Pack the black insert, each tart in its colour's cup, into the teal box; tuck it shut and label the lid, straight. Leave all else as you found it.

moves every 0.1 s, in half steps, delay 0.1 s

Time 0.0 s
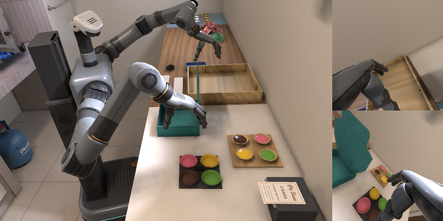C535 R505625408501600500598499520096t517487622i529606624m506607625r482607621e420641384 L540623532500600500402500480096t517513622i529394623m506393625r482393621e461596595

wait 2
Rr501490501
Rr504458495
Rr505436468
Rr504447448
Rr501474453
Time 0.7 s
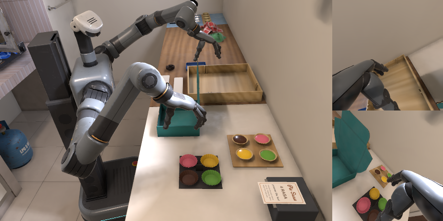C535 R505625408501600500598499520096t517487622i529606624m506607625r486566615e420641384 L540623532500600500402500480096t517513622i529394623m506393625r482393621e461596595

Rr500496474
Rr500500492
Rr500500497
R522512503500496500500t500506502i499494501m500494500
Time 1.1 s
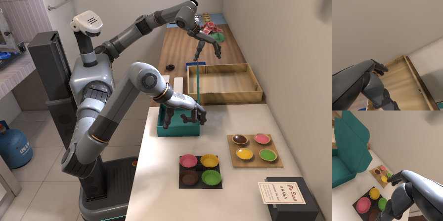C535 R505625408501600500598499520096t517487622i529606624m506607625r487540568e420641384 L540623532500600500402500480096t517513622i529394623m506393625r482393621e461596595

R555534508500490500500t500511502i499489501m500488500
R577548511501486498500t500512502i499493501m500488500
R584552511501486498500t500506500i500495500m500495500
R584550511499486497500t500503500i500497500m500497500
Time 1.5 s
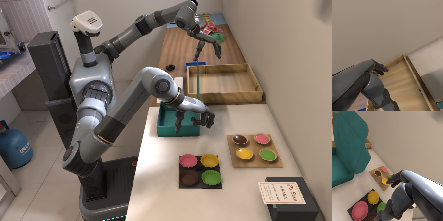C535 R514631409501600501597499526083t517497624i528596625m506597625r487540567e422638384 L540623532500600500402500480096t517513622i529394623m506393625r482393621e461596595

R581550512499484497500i500498500m500498500e532460502
R583552513502484497500t500513501i500493501m500491500r500500498e533450505
R583552513502486497500t500504500i500498500m500498500r500500499
R577548511501486496500t500511501i500494501m500495500r500500498
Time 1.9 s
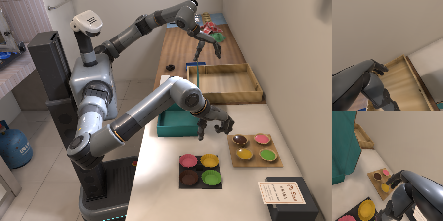C535 R533642411501600501593499537075t517501624i528593625m506593625r487540567e429629385 L540623532500600500402500480096t517513622i529394623m506393625r482393621e461596595

R567540512499488497500t500494499i500503499m500504500r500500501
R561538510501488498500
R552530501502492497500e540360566
R547520495499496494500
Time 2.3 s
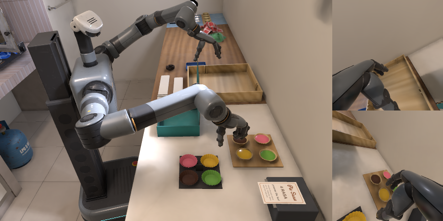C535 R548652414500600502589499547072t517504624i528592625m506592625r487540566e439610390 L540623532500600500402500480096t517513622i529394623m506393625r482393621e461596595

R545526504499494497500
R546526507501492498500
R539524507501494498500
R529518507499496497500
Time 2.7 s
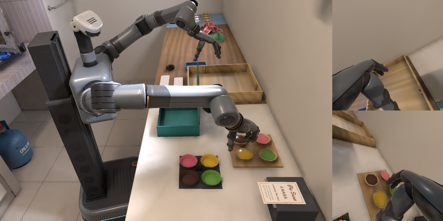C535 R557657414502600502586498551076t517501624i528594624m506593625r487540567e450595404 L540623532500600500402500480096t517513622i529394623m506393625r482393621e461596595

R515508503
R504502501501498498500
hold
hold
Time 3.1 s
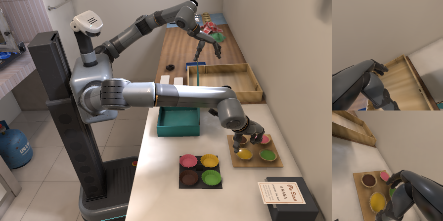C535 R562659415503600502585497553076t517501624i528594624m506593625r487540567e455595407 L540623532500600500402500480096t517513622i529394623m506393625r482393621e461596595

hold
L499496502
Re502492501 L499490502e500490500
Re504486501 L500484500e500482500
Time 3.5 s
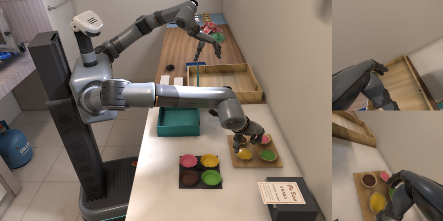C535 R562660415503600502585496553076t517501624i528594624m506593625r487540567e455595407 L540623532500600500402500480096t517513622i529394623m506393625r482393621e461596595

Re504480501 L500478500e500478500
Re504478501 L498474499e500474500
R500502500e507474500 L500468500e500468500
Re509472501 L500464500e500462500
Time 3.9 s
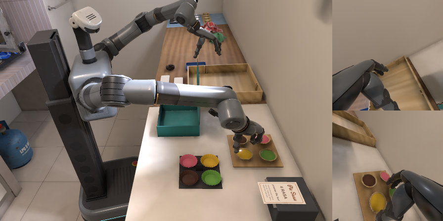C535 R562660415503600502585496553076t517501624i528594624m506593625r487540567e456592407 L540618532500600500402500480096t517513622i529394623m506393625r482393621e461592595

Re509470501 L500460500e500460500
R497500501e509470501 L499460502e500460500
Re509470501 L500458500e500460500
Re511472502 L500458500e500460500
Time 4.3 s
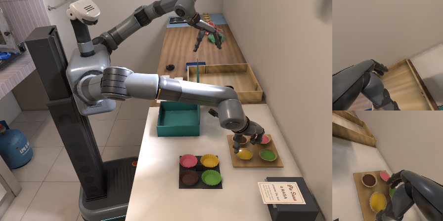C535 R562660415503600502585496553076t517501624i528594624m506593625r487540567e458585407 L540609532500600500402500480096t517513622i529394623m506393625r482393621e461583595

Re512472503 L500460500e500460500
Re512474503 L500464500e499462502
Re511476502 L500468500e500466500
R500498500e509478504 L499472502e500472500
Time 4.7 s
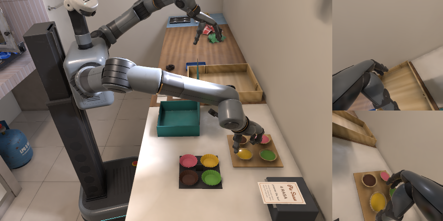C535 R562660415503600502585497553076t517501624i528594624m506593625r487540567e460579408 L540601532500600500402500480096t517513622i529394623m506393625r482393621e461574595

Re509480508 L499476502e500476500
L500482500e500484500
L500488500e500490500
hold
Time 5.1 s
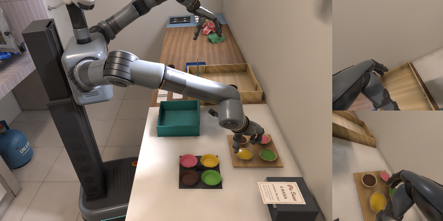C535 R562660415503600502585496553076t517501624i528594624m506593625r487540567e462575409 L540596532500600500402500480096t517513622i529394623m506393625r482393621e461569595

hold
R499498502489506495500
R497498505478510490500e486464507
R494496508476510486500
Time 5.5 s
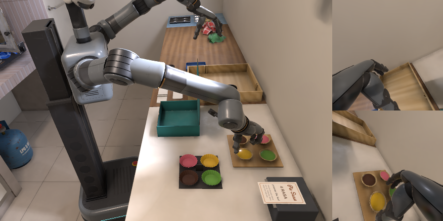C535 R562660415504600499586497551076t517501624i528594624m506593625r487540567e462573410 L540595532500600500402500480096t517513622i529394623m506393625r482393621e461569595

R496498507476510486500e499450538
R498498503482508490500e505460542
R499498502490504493500
R500500500495502497500
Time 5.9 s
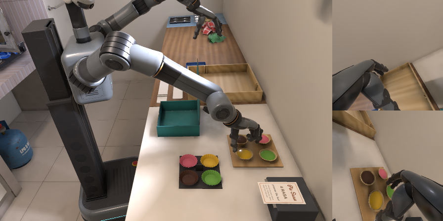C535 R561659416512598482589497546076t517501624i528594624m506593625r487540567e461564416 L540595532500600500402500480096t517513622i529394623m506393625r482393621e461569595

hold
hold
hold
R499530502
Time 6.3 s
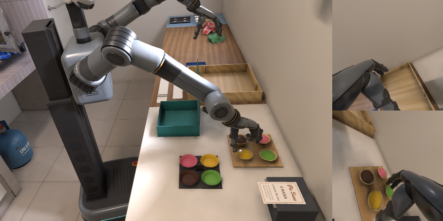C535 R561659416514597480589497545076t517501624i528594624m506593625r487540567e462562419 L540595532500600500402500480096t517513622i529394623m506393625r482393621e461569595

R498558503
R496556502
R499532502
R499522502
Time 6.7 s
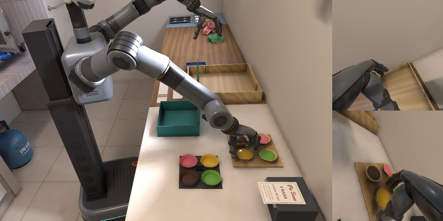C535 R561669416513597480589497545076t517501624i528594624m506593625r487540567e465566420 L540595532500600500402500480096t517513622i529394623m506393625r482393621e461569595

R499520502
R500512500
hold
hold
